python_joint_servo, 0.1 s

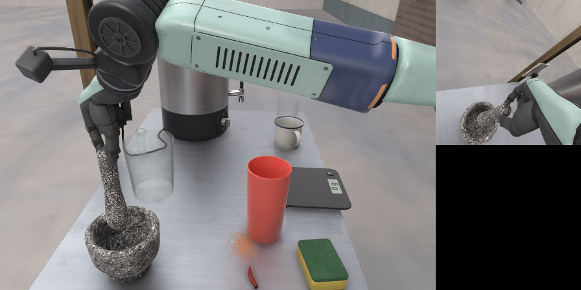R joints -89 37 -6 42 -20 73 41, 130 690 249, 0 0 -100, 71 71 0, 11, tips 18 30 124, 18 66 126, 6 45 63, -10 43 56, -22 42 51. Camera -304 482 504, 88 8 -48, 9 -100 0
arm.servo_j([-1.553, 0.647, -0.112, 0.734, -0.350, 1.266, 0.715])
arm.gripper.move(0.011)
arm.move_thumb(0.018, 0.030, 0.124)
arm.move_index(0.018, 0.066, 0.126)
arm.move_middle(0.006, 0.045, 0.063)
arm.move_ring(-0.010, 0.043, 0.056)
arm.move_little(-0.022, 0.042, 0.051)

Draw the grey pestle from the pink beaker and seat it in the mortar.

arm.servo_j([-1.555, 0.636, -0.114, 0.778, -0.353, 1.235, 0.728])
arm.gripper.move(0.000)
arm.move_thumb(0.021, 0.054, 0.114)
arm.move_index(0.019, 0.041, 0.116)
arm.move_middle(0.007, 0.045, 0.062)
